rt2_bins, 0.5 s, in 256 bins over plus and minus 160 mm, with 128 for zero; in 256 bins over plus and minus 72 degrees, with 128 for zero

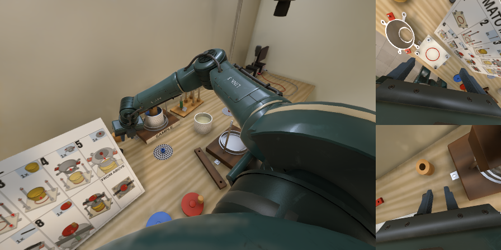R 602 -188 62, 39 11 -91, -17 -97 -19, 29. L 334 236 318, -1 0 -100, 50 -87 0, 110. Base. Head -45 42. Camera 88 -59 546, 52 -53 -67, -71 -71 0

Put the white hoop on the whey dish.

0 174 143 143 112 127 141 189 128 128 128 128 128 128 0 128 128 128 128 128
